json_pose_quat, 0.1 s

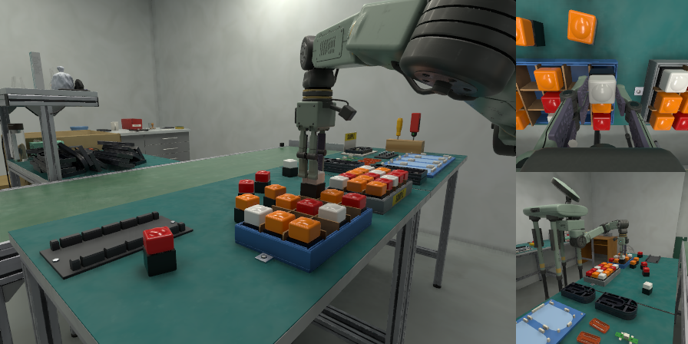R 587 126 111, 1 0 -100, 3 -100 0, 38. Base. Camera 246 697 241, 65 -73 -21, -74 -67 0
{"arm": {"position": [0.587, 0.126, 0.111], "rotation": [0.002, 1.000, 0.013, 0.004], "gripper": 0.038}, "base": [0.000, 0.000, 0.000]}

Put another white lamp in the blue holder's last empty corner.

{"arm": {"position": [0.587, 0.126, 0.090], "gripper": 0.000}}
